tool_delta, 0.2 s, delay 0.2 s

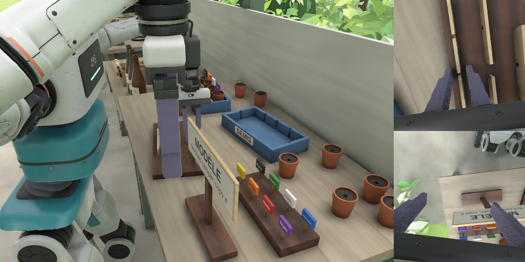R -43 239 396, 0 100 0, -8 0 100, 128. L -25 524 899, 3 98 -20, -99 0 -12, 28. Base. Camera 563, -1 49 87, 100 2 0

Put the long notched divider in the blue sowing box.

R500500500 L500500500500500500472 B500500500
